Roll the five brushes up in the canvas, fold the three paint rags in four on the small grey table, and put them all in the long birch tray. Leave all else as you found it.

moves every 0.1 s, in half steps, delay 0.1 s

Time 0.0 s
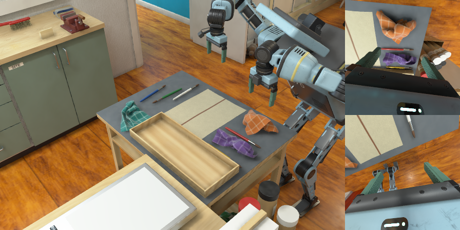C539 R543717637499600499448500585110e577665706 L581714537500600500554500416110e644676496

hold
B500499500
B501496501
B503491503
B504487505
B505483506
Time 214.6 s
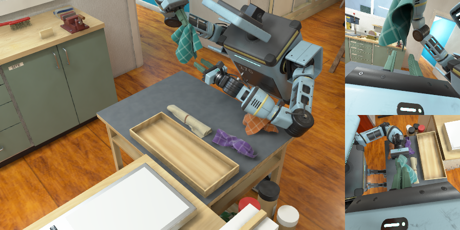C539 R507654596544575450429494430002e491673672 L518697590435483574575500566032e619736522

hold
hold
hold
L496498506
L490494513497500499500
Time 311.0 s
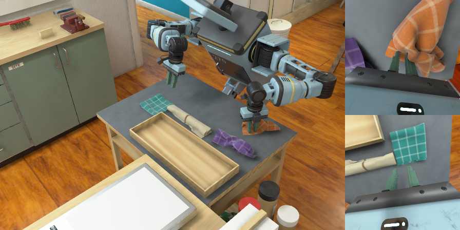C539 R484733599478597493434491575026e466692673 L577763541500600500598500520013e651714559

L500500500500500500497
hold
L500500500500500500497
hold
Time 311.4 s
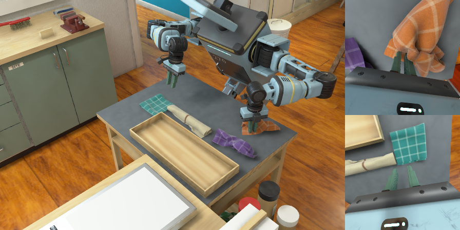C539 R484733599478597493434491575026e466692673 L577763541500600500598500520004e651714559

L500500500500500500497
hold
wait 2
L498496501
L496492502500500500510
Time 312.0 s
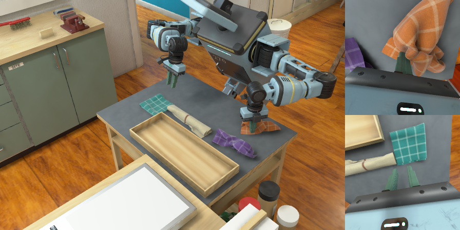C539 R484733599478597493434491575026e466692673 L577763541500600500598500520000e651714558

L496490500500500500507
L496490500500502500511
L494494501500508500500
Re500502500 L491498500500514500515e492490497
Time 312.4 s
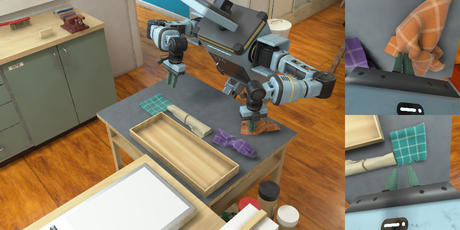C539 R484733599478597493434491575026e466692673 L576760541500600500598500518014e650713558

L489500500500522500500
L488498498500526500510
L490500498501528497500
L490500498499528498510
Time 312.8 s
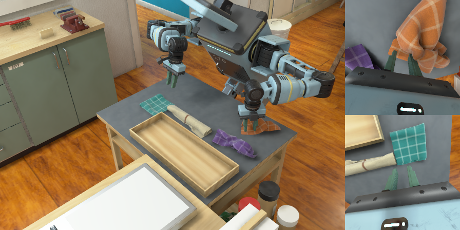C539 R484732599478597493434491575026e466692673 L574760541500600500600500504034e649712557

L491500500500524500500
L494500501500518500500
L497504499
L499508498500502500500
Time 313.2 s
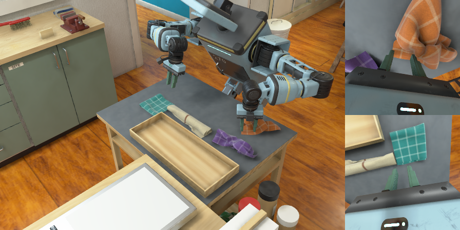C539 R484733599478597493434491575026e466692673 L572760541501600500599499487044e647712556

L500508500
L500508500
hold
hold
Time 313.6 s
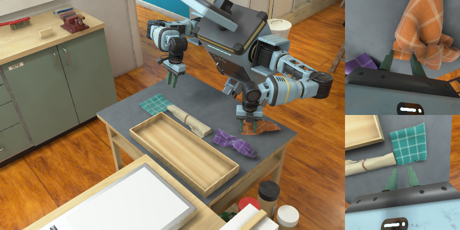C539 R484733599478597493434491575026e466692673 L572762541501600500599499486044e646712556

hold
L500502500
L500504500
L500506500
hold
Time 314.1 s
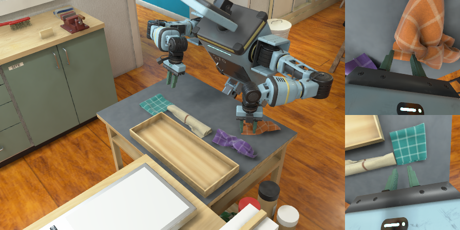C539 R484733599478597493434491575026e466692673 L572763541501600500599499486044e646712556

L500502500
hold
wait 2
L498502501500500500497
hold
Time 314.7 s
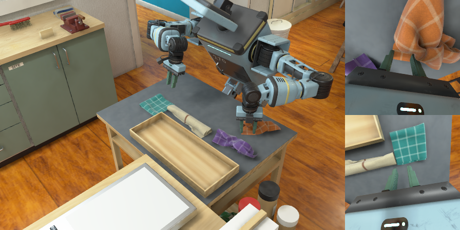C539 R484733599478597493434491575026e466692673 L572763541501600500599499486044e647712556

L496504502500500500497
L494504502
L494502501500500500497
hold
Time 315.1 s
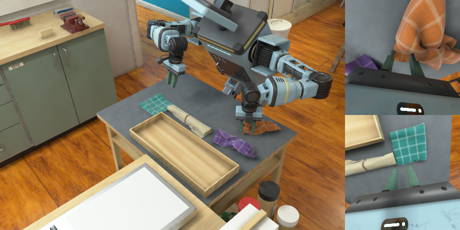C539 R484732599478597493434491575026e466692673 L571763541501600499599499486035e646712556

L496504500500500500497
L494504501
L494502502499500498497
L494502502
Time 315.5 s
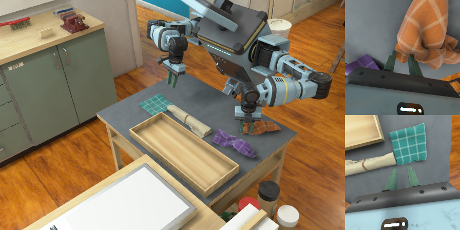C539 R484732599478597493434491575026e466692673 L570763541501600499599499486029e645712555

L494504501502500499497
L496504500
L496504500500500500497
L494504501
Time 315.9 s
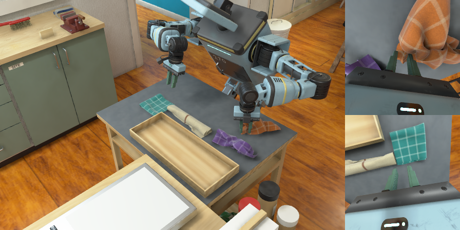C539 R484732599478597493434491575026e466692673 L569763541501600500599499486023e644712555

L494502502500500500497
L496504500
L496504500500500500497
L494502501
